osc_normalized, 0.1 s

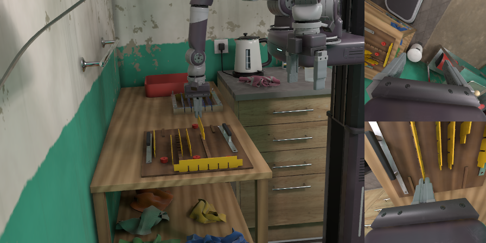R 427 -82 94, 0 0 -100, 100 1 0, 2. L 187 434 317, -1 0 -100, -35 94 0, 94. Base. Camera 560 1507 571, -4 -95 -30, -100 6 -6

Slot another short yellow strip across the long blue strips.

[-0.020, -0.072, 0.074, 0.000, -0.002, -0.041, 1.00, -0.001, 0.002, 0.000, 0.000, 0.000, 0.000, -1.00, 0.000, 0.000, 0.000]
